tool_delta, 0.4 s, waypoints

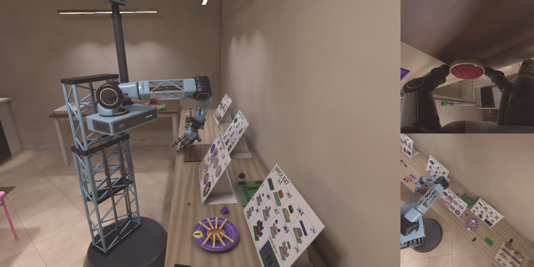R -129 763 1829, -38 86 34, -67 0 -74, 76, tips 0 -51 176, 30 121 161, 0 48 178, -30 124 157. Base. Camera 792, -1 34 94, 100 2 0

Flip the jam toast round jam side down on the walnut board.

R500500500500500500482t500503499i500498501m500494499r500494505 B500500500
